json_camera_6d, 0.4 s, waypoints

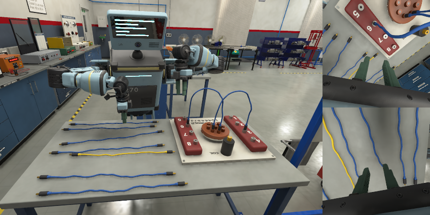R -206 65 919, -2 87 50, -12 -50 86, 32. L 107 -79 870, 3 96 28, 64 19 -74, 32. Base. Camera 604, 3 -90 -44
{"right": {"position": [-0.206, 0.065, 0.919], "rotation": [-0.992, 0.039, -0.117, -0.121, -0.497, 0.859], "gripper": 0.032}, "left": {"position": [0.107, -0.079, 0.870], "rotation": [0.768, -0.202, 0.609, 0.640, 0.192, -0.744], "gripper": 0.032}, "base": [0.000, 0.000, 0.000]}

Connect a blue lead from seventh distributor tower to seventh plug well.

{"right": {"position": [-0.339, 0.110, 0.892], "rotation": [-0.921, -0.163, -0.353, -0.225, -0.518, 0.826], "gripper": 0.037}, "left": {"position": [0.032, 0.009, 0.880], "rotation": [0.843, -0.437, 0.315, 0.434, 0.206, -0.877], "gripper": 0.037}, "base": [0.000, 0.000, 0.000]}
